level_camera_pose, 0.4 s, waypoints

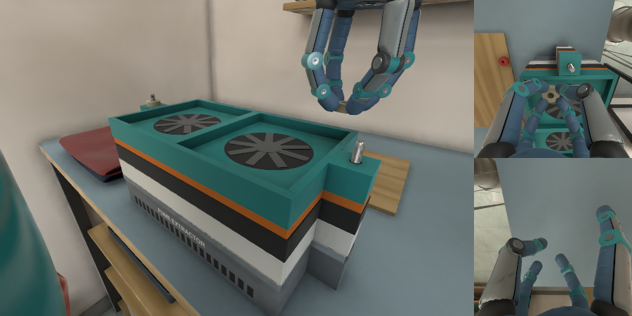R 313 16 43, 0 100 0, 100 0 10, 20, tips 0 -20 123, 75 0 122, 0 14 124, -32 0 123. L 107 44 215, 0 100 -1, 8 -1 -100, 19, tips 0 13 123, 17 0 123, 0 -19 124, -14 0 123. Base. Head 47 27. Camera 244, 0 45 89, 100 0 0
R578504261500600500600500510020t500500500i500500500m500500500r500500500 L527511304500600499508499400019t500500500i500500500m500500500r500500500 B500500500 E500500

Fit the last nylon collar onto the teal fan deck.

R578504261500600500600500510021 L527513295500600499508499400004t500493497i489499495m502514493r509499496 E499500
